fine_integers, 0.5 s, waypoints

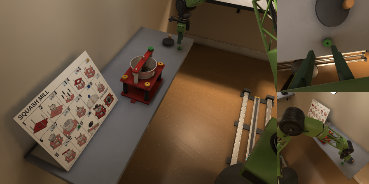R 836 -254 66, 0 0 -100, 35 -94 -1, 40. Base. Camera 247 839 855, 45 -53 -72, -75 -66 1
83639,-25365,6615,-30847,-5644,62,3959,0,0,0

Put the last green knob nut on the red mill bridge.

83755,-26774,4768,-30585,-7261,-5,3958,0,5,1
